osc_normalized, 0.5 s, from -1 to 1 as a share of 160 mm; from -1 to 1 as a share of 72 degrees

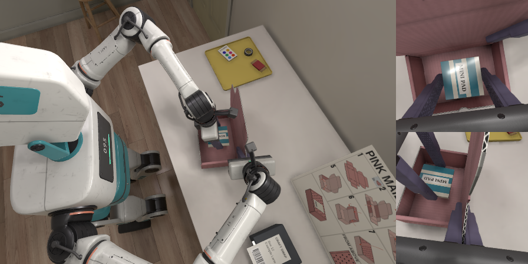R 567 -61 108, 6 61 -79, 99 -10 0, 2. L 505 17 93, 25 -2 -97, -13 -99 -1, 78. Base. Camera 401 -265 863, 4 38 -93, 98 -20 -4

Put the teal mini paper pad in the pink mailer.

[0.000, 0.000, 0.000, 0.000, 0.000, 0.000, 1.00, 0.027, -0.110, -0.444, -0.001, 0.001, 0.021, -0.40, 0.000, 0.000, 0.000]
